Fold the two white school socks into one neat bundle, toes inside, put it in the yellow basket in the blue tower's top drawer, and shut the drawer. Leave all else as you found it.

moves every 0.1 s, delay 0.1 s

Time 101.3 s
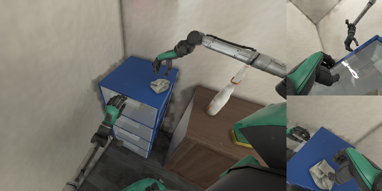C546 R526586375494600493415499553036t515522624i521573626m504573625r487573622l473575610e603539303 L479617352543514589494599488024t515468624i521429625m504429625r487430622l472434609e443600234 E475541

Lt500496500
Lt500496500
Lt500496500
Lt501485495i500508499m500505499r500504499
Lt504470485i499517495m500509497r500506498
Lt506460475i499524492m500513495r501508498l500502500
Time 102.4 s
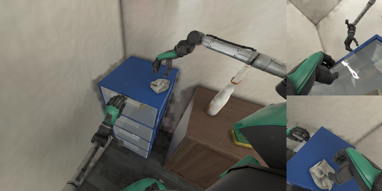C546 R526586375494600493415499553036t515522624i521573626m504573625r487573622l473575610e603539303 L478618352543513589494599489017t516463624i521431625m505431625r488431622l473434609e444600234 E475541

L492500483
L487500474
L482500464
L479500457t505461477l500502500
L477500452
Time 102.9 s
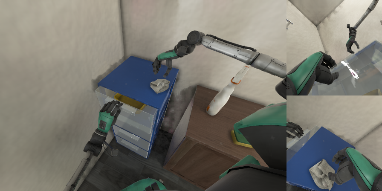C546 R526586375494600493415499553036t515522624i521573626m504573625r487573622l473575610e603539303 L471618337543513589493599489017t516463624i521431625m504431625r488431622l472433609e437604218 E475541

L476500451
L476500450
L476500450
L476500450
L476500450
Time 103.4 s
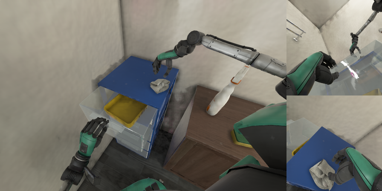C546 R526586375494600493415499553036t515522624i521573626m504573625r487573622l473575610e603539303 L459618312543513589493599488017t515463624i521431625m504431625r488431622l472433609e428601193 E475541

L476500452
L478500454
L481500460
L484500468
L490500479
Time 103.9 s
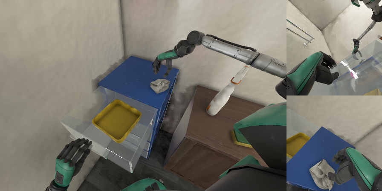C546 R526586375494600493415499553036t515522624i521573626m504573625r487573622l473575610e603539303 L448618290543513589493599489017t515463624i521431625m504431625r488431622l472433609e421593176 E475541

L494500487
L497500494
L499500497498500499500
hold
hold
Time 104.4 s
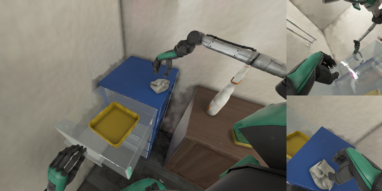C546 R526586375494600493415499553036t515522624i521573626m504573625r487573622l473575610e603539303 L447618287543513589494599488017t515463624i521432625m504431625r488431622l472433610e420591173 E475541

R500501499
R500511498499502499500
R499522497499503498500
R499525496499504498500
R499522496499504498500
R499516497499503498500
